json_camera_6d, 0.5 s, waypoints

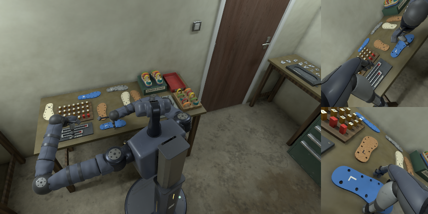R -368 126 1504, -4 71 71, -26 -69 67, 85, tips 15 -4 124, 24 97 126, 6 97 125, -10 40 66, -22 39 59. L -545 140 1220, -4 71 70, 0 70 -71, 96, tips 15 12 123, 21 -106 124, 4 -106 125, -13 -107 122, -28 -104 102. Base. Camera 1143, 4 -71 -70
{"right": {"position": [-0.368, 0.126, 1.504], "rotation": [-0.965, 0.154, -0.214, -0.259, -0.692, 0.673], "gripper": 0.085, "thumb": [0.015, -0.004, 0.124], "index": [0.024, 0.097, 0.126], "middle": [0.006, 0.097, 0.125], "ring": [-0.010, 0.040, 0.066], "little": [-0.022, 0.039, 0.059]}, "left": {"position": [-0.545, 0.140, 1.220], "rotation": [0.999, 0.029, 0.028, 0.000, 0.701, -0.713], "gripper": 0.096, "thumb": [0.015, 0.012, 0.123], "index": [0.021, -0.106, 0.124], "middle": [0.004, -0.106, 0.125], "ring": [-0.013, -0.107, 0.122], "little": [-0.028, -0.104, 0.102]}, "base": [0.000, 0.000, 0.000]}

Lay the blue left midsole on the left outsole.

{"right": {"position": [-0.368, 0.131, 1.508], "rotation": [-0.965, 0.153, -0.215, -0.260, -0.693, 0.673], "gripper": 0.080, "thumb": [0.015, 0.000, 0.124], "index": [0.024, 0.094, 0.126], "middle": [0.007, 0.093, 0.125], "ring": [-0.010, 0.040, 0.066], "little": [-0.021, 0.039, 0.059]}, "left": {"position": [-0.545, 0.141, 1.219], "rotation": [0.999, 0.029, 0.028, 0.000, 0.701, -0.713], "gripper": 0.096, "thumb": [0.015, 0.012, 0.123], "index": [0.021, -0.106, 0.124], "middle": [0.004, -0.106, 0.125], "ring": [-0.013, -0.107, 0.122], "little": [-0.028, -0.104, 0.102]}, "base": [0.000, 0.000, 0.000]}
